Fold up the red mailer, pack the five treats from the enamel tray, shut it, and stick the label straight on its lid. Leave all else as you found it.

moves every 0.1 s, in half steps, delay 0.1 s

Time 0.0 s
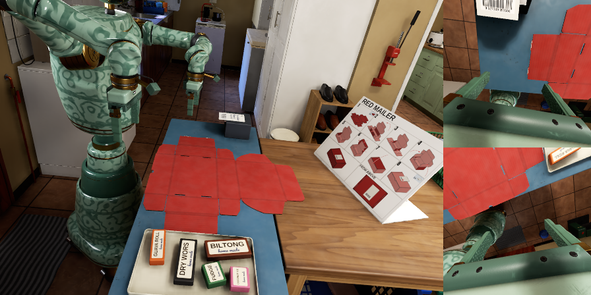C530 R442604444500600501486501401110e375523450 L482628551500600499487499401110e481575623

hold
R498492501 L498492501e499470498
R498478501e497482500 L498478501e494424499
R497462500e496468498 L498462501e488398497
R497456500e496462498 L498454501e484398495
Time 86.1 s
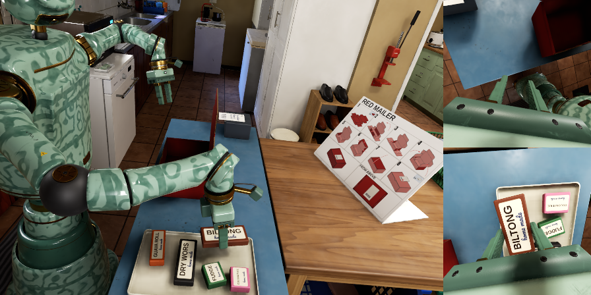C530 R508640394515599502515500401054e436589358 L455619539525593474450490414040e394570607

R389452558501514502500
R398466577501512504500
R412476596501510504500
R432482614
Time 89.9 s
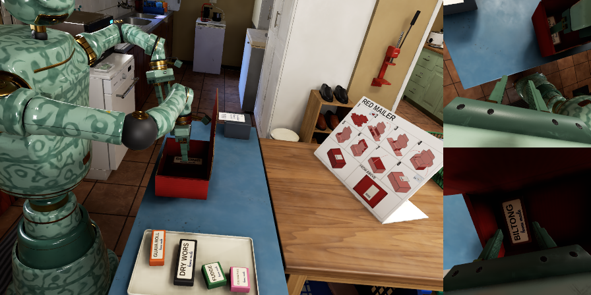C530 R481639486514599500501500400062e456582414 L455619539526593474450490414040e393570607

R501460388500496503497e497484391
R500486367498494501500e487496376
R498494361498494501500e475502373
R496498362497494502500e464506378
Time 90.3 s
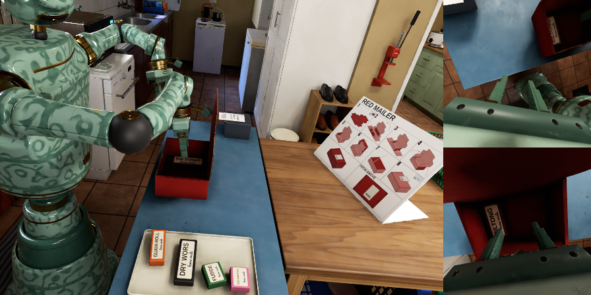C530 R481631462515599501505500400059e453580388 L455619538526593474450490414040e393570607

R499498362497494502500e453508384
R499500362497492502500
R502502363498486501500
R510506367498458501500
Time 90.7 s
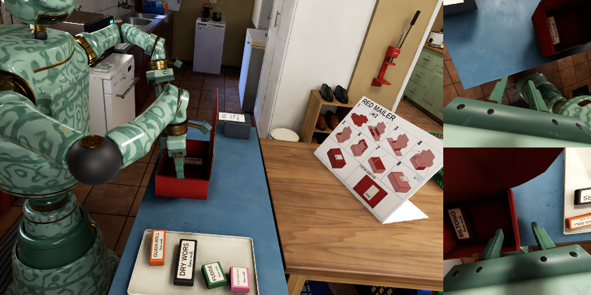C530 R481630432514599501512499401059e441583363 L455619538526593474450490414040e393570607

R518512375498430501500
R525516388500412503500
R528518398498404501500
R528518403498400501500
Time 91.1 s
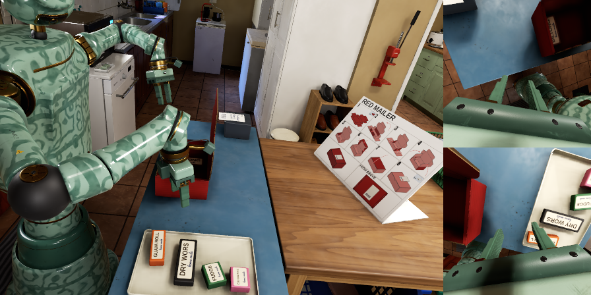C530 R486633406511599509562500422059e427589350 L455619538526593474450490414040e393570607

R527520404498400501500
R525526405500406500500
R522532415500418500500
R512538442499450498500
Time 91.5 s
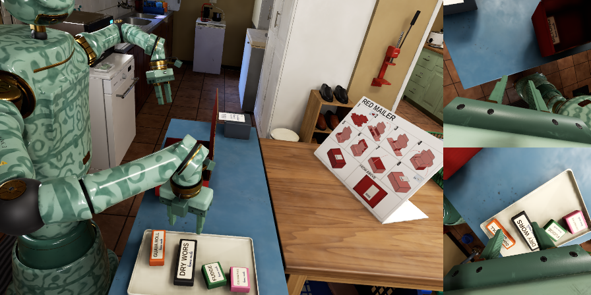C530 R492638385502599514599501483059e425593349 L455619538526593474450490414040e393570607

R504538472499482498500
R500524490
hold
hold
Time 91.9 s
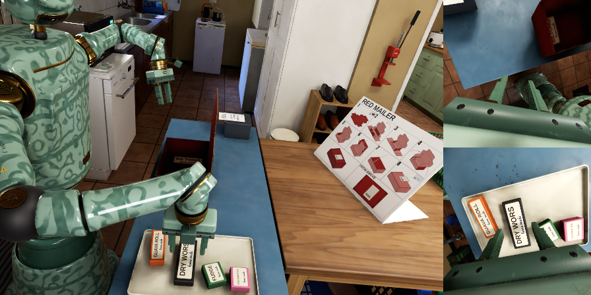C530 R493645379500599515600500499059e424595349 L455619538526593474450490414040e393570607

hold
R500512497498498501500
R501526494498496501500
R499536496e496524505
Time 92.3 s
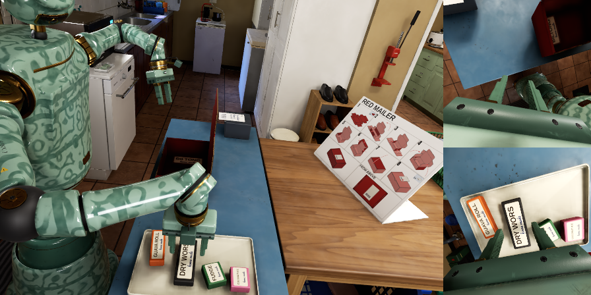C530 R493647379499599514600501499059e424597349 L455619538526593474450490414040e393570607

R500538497500498497500
R500532500
R500520500500500500460
R500508500500500500460
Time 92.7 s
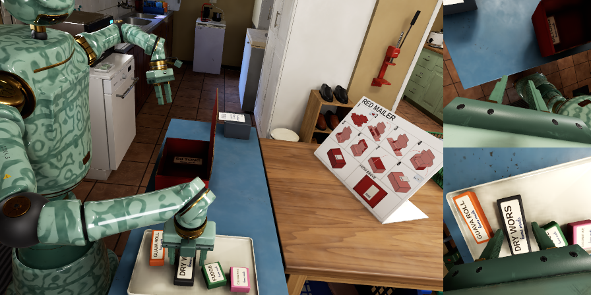C530 R493654378500599514600500501059e423601350 L455619538526593474450490414040e393570607

R498502501500500500460
hold
hold
R499500498500500500460
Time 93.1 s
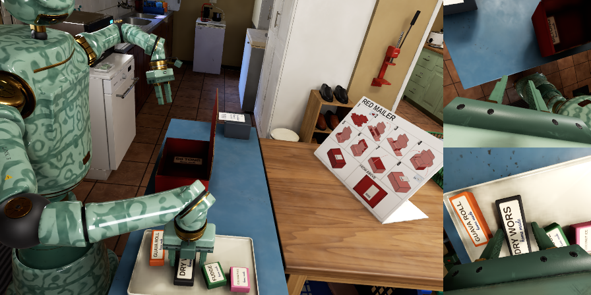C530 R493655378500599514600500500044e423601350 L455619538526593474450490414040e393570607

R499500498500500500490
R499500498500500500490
R500494500500500500490
R500470500
R497442507500506500500
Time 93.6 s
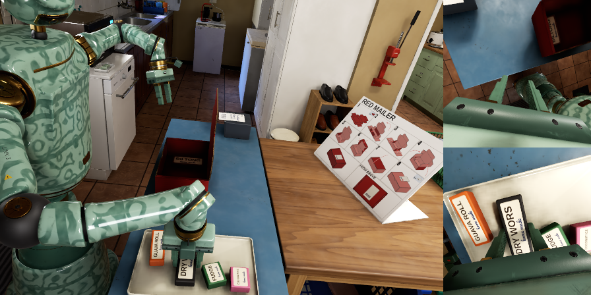C530 R493654378500599514600500501044e423600350 L455619538526593474450490414040e394570607

R489430540500536500500
R480434574499570498500
R474448593499590498500
R472462604500598500500
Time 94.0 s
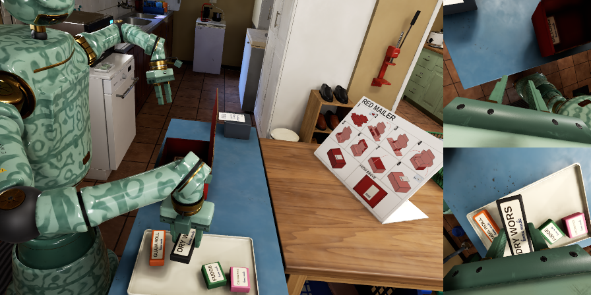C530 R490640389506599511593498464044e424593348 L455619538526593474450490414040e394570607

R471470607503600500500
R470470608502600499500
R472472612502596499500
R475474619502586499500
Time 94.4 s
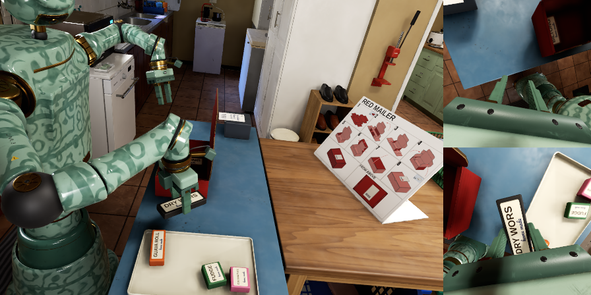C530 R484633413513599504543498410044e434587355 L455619538526593474450490414040e394570607

R487484628502558499500
R499494634503528500500
R504498635503514500500
R507500636502510499500e553494617
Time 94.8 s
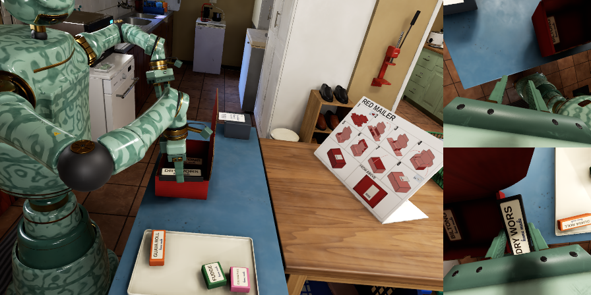C530 R482630441513599499507498400044e449581377 L455619539526593474450490414040e394570607

R505508630503508498500e540504617
R504516615503506498500e526510604
R503522582
R502526548
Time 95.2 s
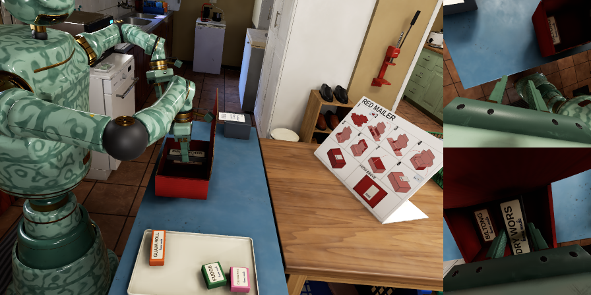C530 R483633468514599499501499400044e456582399 L455619539526593474450490414040e394570607

R501518519
R501506504
hold
hold
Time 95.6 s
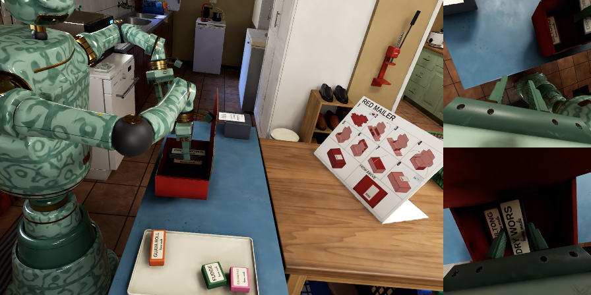C530 R483636472514599500501500400044e456584402 L455619538526593474450490414040e394570607

R499516498
R499534498
R499554498
R497566500
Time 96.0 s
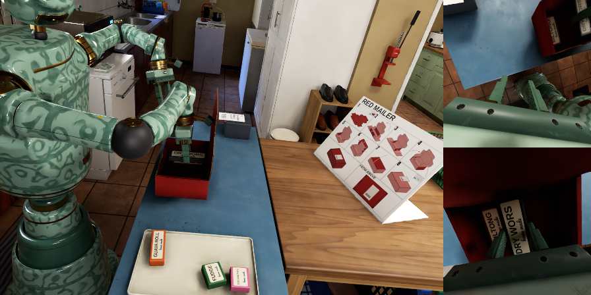C530 R483641472514599500501500400044e456589402 L455619539526593474450490414040e393570607

R497562500
R497548500
R499532498
R499520498500500500510
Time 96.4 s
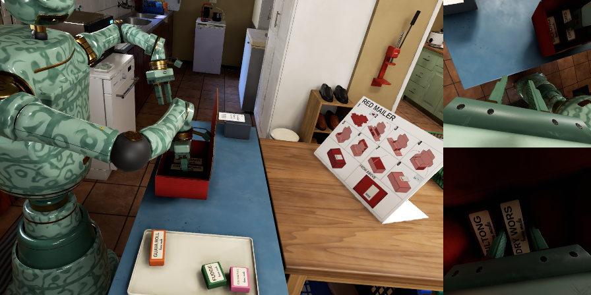C530 R483654472514599500501500400044e454596402 L455619539526593474450490414040e393570607

R500508500500500500508
hold
hold
hold
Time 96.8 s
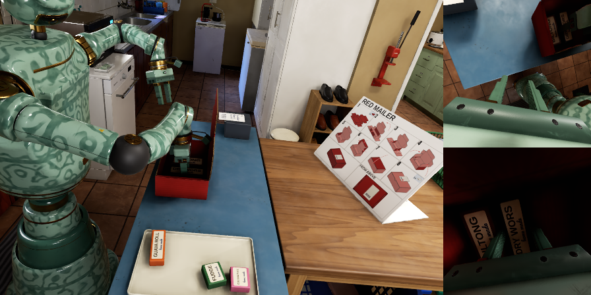C530 R483655472514599500502500400052e454596402 L455619538526593474450490414040e394570607

hold
R500498500
R500474500
R500440497
R500402490e509444489
R498386477
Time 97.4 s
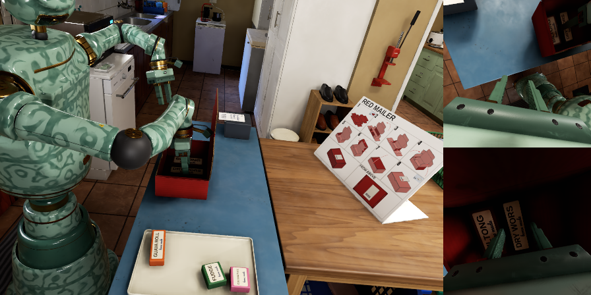C530 R483643471514599500501500400052e455589401 L455619539526593474450490414040e394570607

R496416434498496501500
R493456389498494501497
R491482365498492501500
R492494360498492501500e450508380
